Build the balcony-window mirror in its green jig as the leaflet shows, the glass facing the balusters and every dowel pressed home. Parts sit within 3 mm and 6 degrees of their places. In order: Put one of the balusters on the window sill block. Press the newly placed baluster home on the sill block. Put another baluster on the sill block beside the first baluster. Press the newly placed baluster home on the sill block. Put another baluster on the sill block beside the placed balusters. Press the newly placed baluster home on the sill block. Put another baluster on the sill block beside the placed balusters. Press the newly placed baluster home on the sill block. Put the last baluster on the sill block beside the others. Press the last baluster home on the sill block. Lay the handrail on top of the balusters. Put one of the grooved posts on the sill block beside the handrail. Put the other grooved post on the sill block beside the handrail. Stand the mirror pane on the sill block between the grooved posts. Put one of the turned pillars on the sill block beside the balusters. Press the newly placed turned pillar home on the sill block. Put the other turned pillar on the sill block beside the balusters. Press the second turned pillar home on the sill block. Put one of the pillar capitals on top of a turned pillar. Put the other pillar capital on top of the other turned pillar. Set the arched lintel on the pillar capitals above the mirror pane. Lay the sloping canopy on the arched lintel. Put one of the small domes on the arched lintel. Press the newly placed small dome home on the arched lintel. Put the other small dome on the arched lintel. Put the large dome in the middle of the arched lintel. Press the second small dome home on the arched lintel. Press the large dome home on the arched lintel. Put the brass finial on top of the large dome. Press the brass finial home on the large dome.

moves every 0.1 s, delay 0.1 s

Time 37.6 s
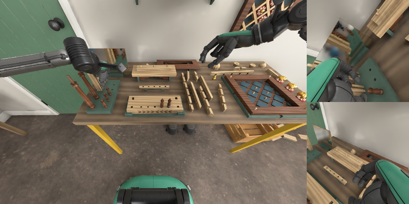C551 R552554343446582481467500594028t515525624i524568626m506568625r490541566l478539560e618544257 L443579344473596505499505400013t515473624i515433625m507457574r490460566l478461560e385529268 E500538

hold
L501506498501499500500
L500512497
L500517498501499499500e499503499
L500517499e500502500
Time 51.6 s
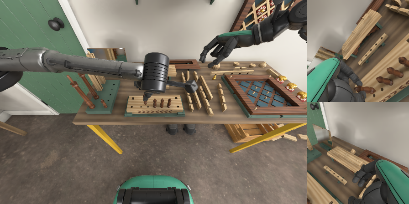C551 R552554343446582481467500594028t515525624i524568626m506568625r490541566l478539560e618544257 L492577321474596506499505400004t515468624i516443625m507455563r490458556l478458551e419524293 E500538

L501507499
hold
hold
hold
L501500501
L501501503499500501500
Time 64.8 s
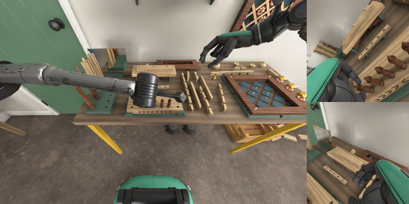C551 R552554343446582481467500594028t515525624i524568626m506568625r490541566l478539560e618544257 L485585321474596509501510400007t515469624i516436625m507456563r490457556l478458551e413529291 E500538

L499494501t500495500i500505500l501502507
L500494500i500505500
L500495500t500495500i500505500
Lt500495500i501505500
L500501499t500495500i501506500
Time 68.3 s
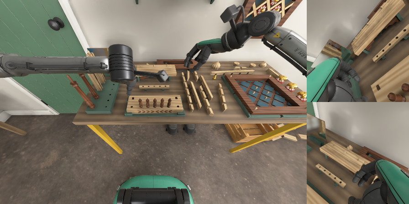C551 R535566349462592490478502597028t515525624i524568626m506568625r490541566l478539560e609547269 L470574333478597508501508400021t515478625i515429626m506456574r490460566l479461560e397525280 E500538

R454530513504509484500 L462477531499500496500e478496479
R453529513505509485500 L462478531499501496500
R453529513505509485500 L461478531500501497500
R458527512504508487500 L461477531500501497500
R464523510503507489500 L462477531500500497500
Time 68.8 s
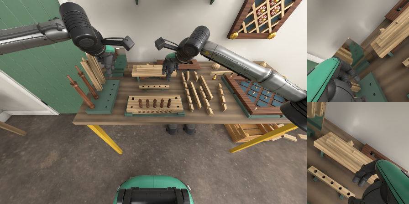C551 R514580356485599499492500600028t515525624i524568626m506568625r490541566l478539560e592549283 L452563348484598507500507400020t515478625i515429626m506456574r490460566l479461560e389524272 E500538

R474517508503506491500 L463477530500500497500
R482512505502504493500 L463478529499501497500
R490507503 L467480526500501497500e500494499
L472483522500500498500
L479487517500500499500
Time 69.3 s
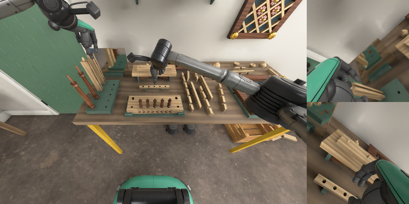C551 R501589360500600503500497600028t515525624i524568626m506568625r490541566l478539560e576550291 L432551365490599505499505400020t515478625i515429626m506456574r490460566l479461560e388521270 E500538

R501499499501500500500 L486490512500500499500
L492495506
hold
R500500500 L500499500501500500500
hold
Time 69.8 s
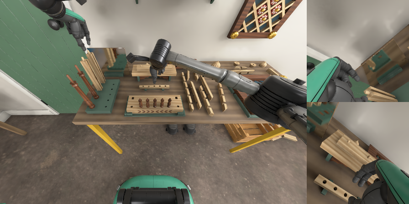C551 R502589360500600504500496600028t515525624i524568626m506568625r490541566l478539560e576550291 L426548369491599505499505400020t515478625i515429626m506456574r490460566l479461560e388521271 E500538

hold
R500506499
R500514499499500500500
R501520499
R500522500
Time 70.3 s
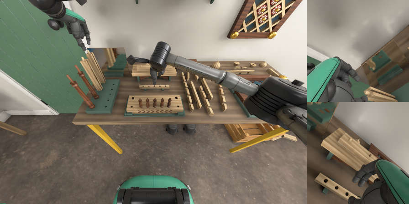C551 R502591360500600503500497600028t515525624i524568626m506568625r490541566l478539560e576551290 L427548369491599506499506400020t515478625i515429626m506456574r490460566l479461560e388521271 E500538

R501520500
R500516499t500501500i500498500m500499500
R500510499t500505500i500494500m500495500
R500504500
Rt500505500i500494500m500495500
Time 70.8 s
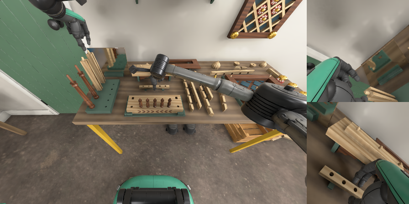C551 R502601359500600503500497600022t515528624i524565626m506565625r490541566l478539560e576554289 L427548369491599506499506400020t515478625i515429626m506456574r490460566l479461560e388521271 E500538

R500500500t500504500i500494500m500495500
Rt500504500i500494500m500495500
Rt500501499i500498499m500499499
Rt501512496i498494497m500495497r500500498l501500499
Rt502523491i498489495m500491495r500500497l501500497
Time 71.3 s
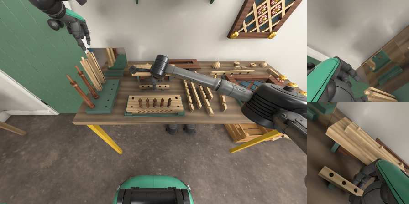C551 R502601360500600503500497600015t515530625i524560626m506560625r490541566l478539560e575554289 L426548369491599506499506400020t515478625i515429626m506456574r490460566l479461560e388521271 E500538

Rt503529489i497486495m499488495
R500491498t503527489m499488494r500500497l501500497
R500480496r500500497
R501472484l500500498
R501470467i498485494r500500497l500500498
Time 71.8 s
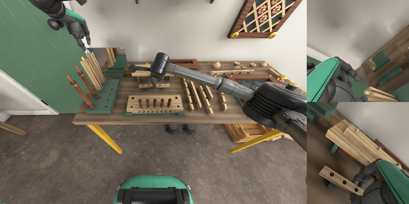C551 R502597359500600503500497600012t515533624i523560626m506560625r490541562l479539556e576553290 L427548369491599506499505400020t515478625i515429626m506456574r490460566l479461560e388521271 E500538

R500471455
R500472452t503526490r500501497l500501498e512496496
R500474451
R501475452
R501477456r499501498l500501498
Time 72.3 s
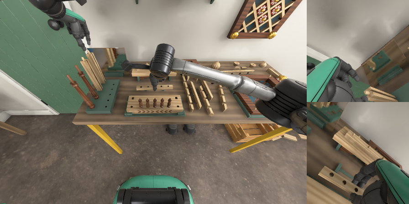C551 R502583338499600504500496600012t515533624i524559625m506560625r490541558l479540553e583550288 L426548369491599506499506400020t515478625i515429626m506456574r490460566l479461560e388521271 E500538

R500481462e503485502
R500492474e502486502
R500503486
R500507494 L500500500
R500504497
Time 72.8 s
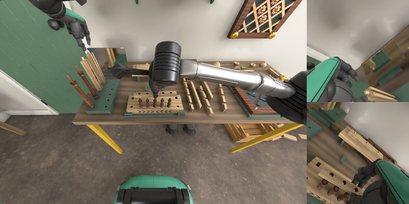C551 R502576321500600503500497600012t515532624i524559625m506560625r490542556l478541551e586545288 L427548369491599506499506400020t515478625i515429626m506456574r490460566l479461560e388521271 E500538

hold
hold
hold
R500500500500501500500
R500501500501503500500
R500503500
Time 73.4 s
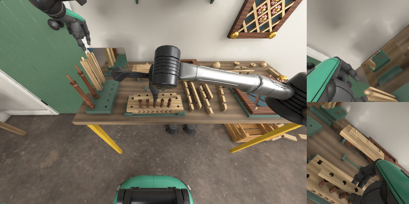C551 R502577321500600503501497600012t515532624i524559625m506560625r490542556l478541551e586545288 L426548369491599506499506400020t515478625i515429626m506456574r490460566l479461560e388521271 E500538

R500504500501501500500
R500505500
R500505500
R500505499
R500504500
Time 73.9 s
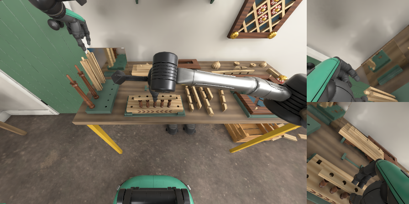C551 R502580321500600504503496600012t515532624i524559625m506560625r490542556l478541551e585546288 L426548369491599506499506400020t515478625i515429626m506456574r490460566l479461560e388521271 E500538

R500504500
R500505500
R500505500
R500505500
hold
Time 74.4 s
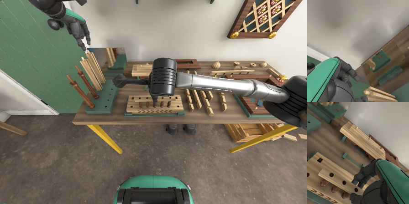C551 R502583321500600504503496600012t515532624i524559625m506560625r490542556l478541551e586548287 L426548369491599506499506400020t515478625i515429626m506456574r490460566l479461560e388521271 E500538

hold
hold
Rt503518494i498491497m500492497r500501500
R500500499t501504499i500498499m500498499r500501500
Rt500499500i500501500m500501500r500499500
Rt500499500i500501500m500501500r500499500
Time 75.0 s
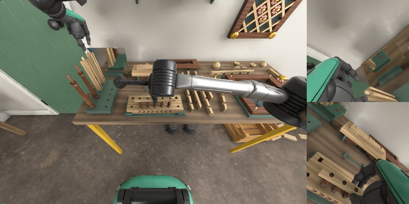C551 R502583321500600504503496600013t515532624i524560625m506561625r490543556l478541551e586548287 L426548369491599506499506400020t515478625i515429626m506456574r490460566l479461560e388521271 E500538

Rt500498500i500502500m500502500
Rt500498500i500502500m500502500
Rt500494500i500507500m500506500r500499502l500499501
Rt500495500i500506500r500499506l501498505
Rt500497500l500499504
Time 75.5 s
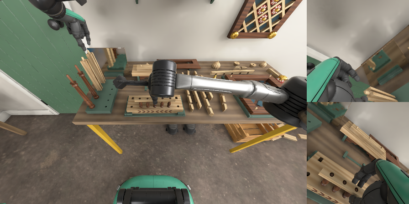C551 R501583321500600504503496600024t515527624i524566625m506566625r490541557l478541552e586548287 L426548369491599506499506400020t515478625i515429626m506456574r490460566l479461560e388521271 E500538

Rl500499503 L500502499
Rr500500502l500500502 L499508497500499500500
Rr500500502 L499515496501498499500
Rr500500502l501500502 L499520497
Rr500500502 L499521498
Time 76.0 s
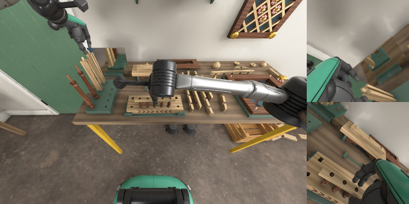C551 R501583321500600504503496600028t514525624i524568625m506568625r490540563l478539557e585548287 L426552368492599506501506400020t515478625i515429626m506456574r490460566l479461560e387522270 E500538

Rr500500502l500500502 L500517499500499500500
Rr500500502l500500502 L500512499t500495500i500504500
L501506500t500494500i500505500
Lt500494500i500505500
Lt500495500i500506500
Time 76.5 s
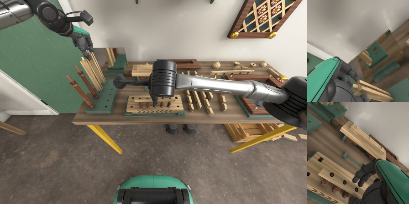C551 R501583321500600504503496600028t514525624i524568625m506568625r490540566l478539559e586548287 L426559368492599506502506400013t515473625i515433626m506457574r490460566l479461560e386525269 E500538

L500500499t500495500i500506500
Lt500495500i500506500
L500500500t500496499i500504499l500500499
Lt501491497i502510497m500500498r500500498l500500498
Lt502485495i503515495m500500497r500500497l501500497
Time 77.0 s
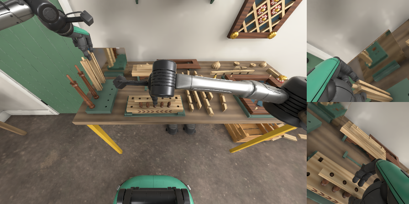C551 R501583321500600504503496600028t514525624i524568625m506568625r490540566l478539559e586548287 L426559368492599506502506400008t515470625i515437626m506457574r490460566l479461560e386525269 E500538

R502497501 L500497500t502484495i503515495m500500497r500500497
R505488502500499502500 L500487500t501483495i502516495m500500497r500500497l501500497
R513480505499497504500 L501478499m500500497r500500497
R527476510498495508500 L503477498m500500497r500500497l500500498
R539476515497493512500 L507481498t502484495m500500497r500500497l500500498e503492502
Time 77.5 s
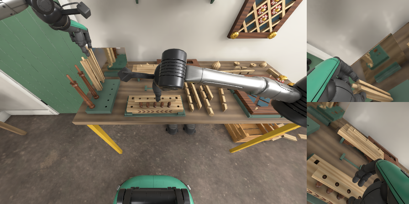C551 R505578322496600503500497600028t514525624i524568625m506568625r490540566l478539559e589546286 L426553368492599506502506400007t515469624i516437626m507456569r490460561l479461555e387524269 E500538

R545476518497492514500 L514488496e504492503
R546477518497491514500 L521493493m500500497r500499497l500499498e504493503
R545477518497491514500 L529496490
R545477518496491514500 L536498487500501500500m500500497l500499498
R545476519497492514500 L544498485
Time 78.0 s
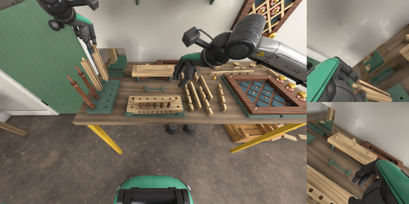C551 R530564332470595494484501599028t514525624i524568625m506568625r490540566l478539559e615542262 L439549364492599507502507400007t515469624i515437626m507456564r490459557l478460552e389521272 E500538

R545477519497492514500 L550497483m500499498r500499499l500499499
R544478518497492514500 L553497482e518492516
R541479517497492513500 L553497482e522488517
R535483515497493511500 L552497482r500499499l500499500
R527490511498494508500 L553496482499501500500
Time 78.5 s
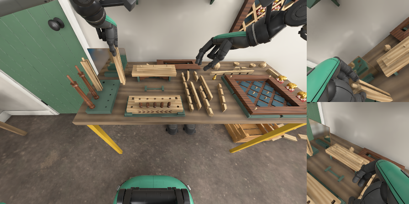C551 R549554340451586484471501596028t514525624i524568625m506568625r490540566l478539559e619540255 L463548355492599507501507400008t515469624i515437626m507455563r490458556l478459551e397518279 E500538

R516502506499496505500 L553498482
R507507503 L553497482e533491518
R502506501 L553497481e535490516
L552497481e539490515
L553496482500501500500e541491513
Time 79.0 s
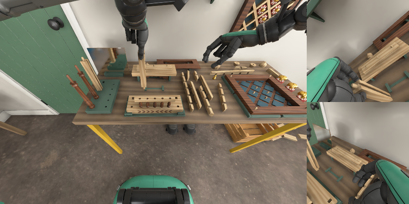C551 R555554342446582481466500594028t514525624i524568625m506568625r490540566l478539559e619541254 L491547345492600506500506400008t515469624i515437626m507455563r490458556l478458551e413513288 E500538

L552497482e542492511
L551497482e543492508
L548498484
L541496486
L533499488
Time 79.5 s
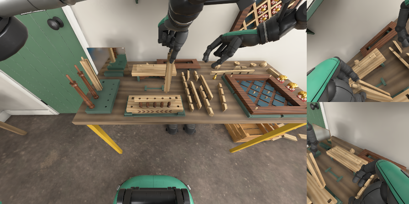C552 R555554342447582481466500594028t514525624i524568625m506568625r490540566l478539559e619541254 L518545336492599505500505400008t515469624i515437626m507455563r490458556l478458551e435508293 E500538

L524501491
L517504494
L510508496
L504509498
L501506499
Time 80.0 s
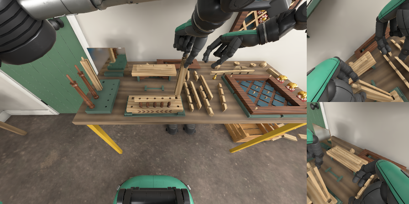C551 R555554342447582481466500594028t514525624i524568625m506568625r490540566l478539559e619541254 L528547333492600505500505400008t515469624i515437626m507455563r490458556l478458551e447509293 E500538

hold
hold
L500503502
L500507503501499499500
L500506502
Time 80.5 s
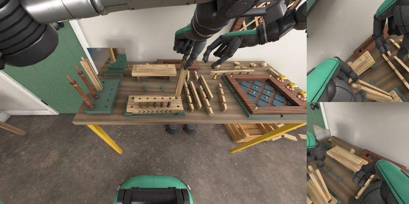C551 R555554342447582481466500594028t514525624i524568625m506568625r490540566l478539559e619541254 L528550333492600506500506400008t515469624i515437626m507455563r490458556l478458551e447510294 E500538

hold
L500499500
R500499499
L500499500500499500500
hold
L500500500500499500500
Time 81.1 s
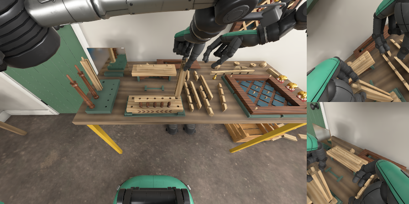C551 R555554342447582481466500594028t514525624i524568625m506568625r490540566l478539559e619541254 L528551334493600506501506400008t515469624i515437626m507455563r490458556l478458551e447511294 E500538

L500502499
L500504499e502499500
L500505500e500497499
L500505500e500500500
L500504499500500500500
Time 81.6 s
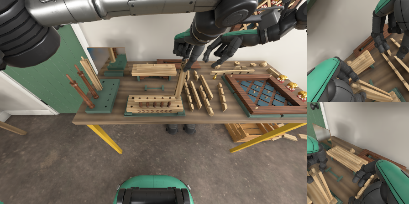C551 R555554342447582481466500594028t514525624i524568625m506568625r490540566l478539559e619541254 L528553334492600506502506400008t515469624i515437626m507455563r490458556l478458551e447511294 E500538

L500506499
L500504500
L500504500
hold
hold
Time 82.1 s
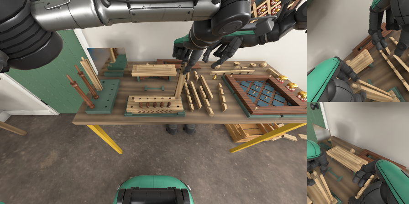C551 R555554342447582481466500594028t514525624i524568625m506568625r490540566l478539559e619541254 L528555334492600506502506400008t515469624i515437626m507455563r490458556l478458551e447512294 E500538

L500500500
hold
Lt503480493i503520492m500500501
L500501499t504469487i506531485r499500501
L500503499t505463482i508537480
L500505499t505462481r500499500
L499506500
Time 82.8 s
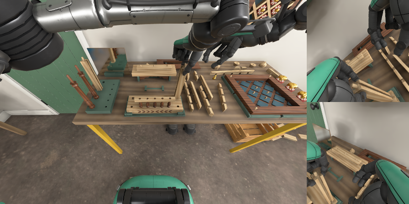C551 R555554342447582481466500594028t514525624i524568625m506568625r490540566l478539559e619541254 L528556334492600506502506400007t515468624i515438625m507455563r490458557l478458551e447512294 E500538

L499508500t505463482i508537480m500500499
L500510500
L500511500
L500500501500500500500
hold
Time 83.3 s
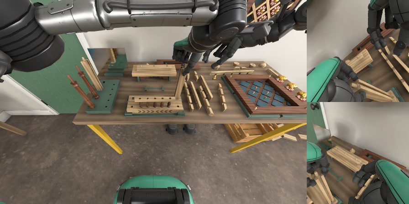C551 R555554342447582481466500594028t514525624i524568625m506568625r490540566l478539559e620541255 L528556334493600507502507400006t515467624i515438625m507455562r490457556l478458551e447513295 E500538

hold
hold
hold
hold
L500501501499498501500t503471488i505529487
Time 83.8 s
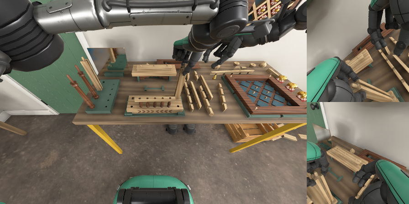C551 R555554342447582481466500594028t514525624i524568625m506568625r490540566l478539559e619541255 L528556334493600507502507400006t515468624i515438625m507455562r490457556l478458551e447513295 E500538

L500501501499497501500t501490497i502510497
L500501500t500501500i499500500
Lt500501500i499499500
Lt500501500i499498500
Lt501501500i500498500
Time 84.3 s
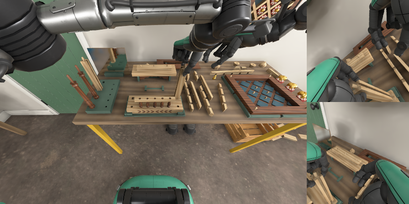C551 R555554342447582481466500594028t514525624i524568625m506568625r490540566l478539559e619541254 L528556333492600506505506400010t515471624i515436626m507455562r490457556l478458551e448513294 E500538

Lt501505500i500495500m500500502r500501501l500501501
Lt500508500i500493500r500500503
Lm500500507r500502506l500501503
L498494500t500503500r500501503l501502506
L495483501m499500506r500503504
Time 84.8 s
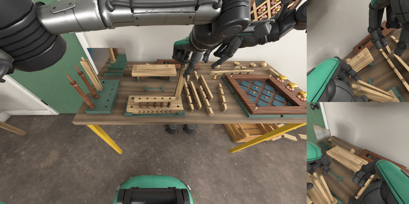C551 R555554342447582481466500594028t514525624i524568625m506568625r490540566l478539559e619541254 L528556333492600506505506400021t515478625i515429626m507456566r490458559l478459553e448513294 E500538

L485477503t500499500m499501505r500501505l500500503
L467481506m500500502l500500502
L453488509500501500500m500500502r500500502e455495496
L446493511m500500502r500500501
L445496510499501500500l501500501
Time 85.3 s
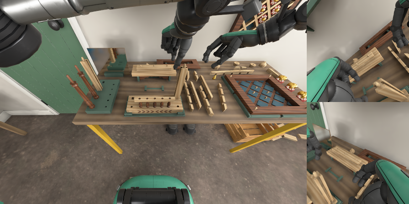C551 R555554342446582481466500594028t514525624i524568625m506568625r490540566l478539559e619541254 L516548336492599506504506400021t515478624i515428626m506456572r490460566l478461559e436510293 E500538

L445497510499501501500
L446496510
L446496510e456505482
L445497510499501501500e458504479
L445497510e462505478
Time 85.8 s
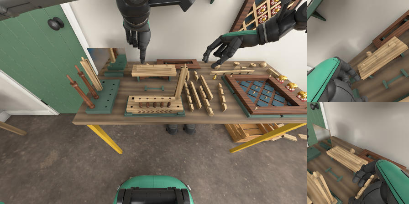C551 R555554342446582481466500594028t514525624i524568625m506568625r490540566l478539559e619541254 L484546343492599506503506400021t515478624i515428626m506457574r490460566l479461560e407513285 E500538

L445497510e466508478
L446496511e467509476
L446496510500501500500e469508474
L445497510e473509475
L445496510e477507476
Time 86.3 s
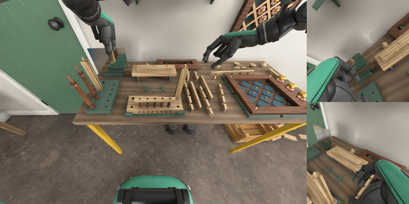C551 R555554342447582481466500594028t514525624i524568625m506568625r490540566l478539559e619541254 L455544348491599505501506400021t515478624i515428626m506457574r490460566l479461560e390518272 E500538

L446496510500501501500
L450497510
L457500508
L468503506500500500500
L482508503
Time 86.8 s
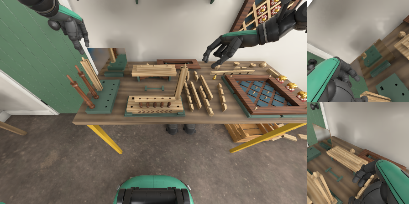C551 R555554342447582481466500594028t514525624i524568625m506568625r490540566l478539559e620541254 L431543353490599505500505400021t515478624i515428626m506457574r490460566l479461560e383521264 E500538

L493509501
L498506500
hold
hold
hold
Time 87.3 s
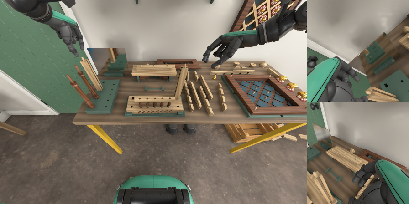C551 R555554342447582481466500594028t514525624i524568625m506568625r490540566l478539559e619541254 L426546354490599505500505400021t515478624i515428626m506457574r490460566l479461560e381523261 E500538

L500508498
L500517497501499499500
L499523497
L499523498501499499500
L500519499
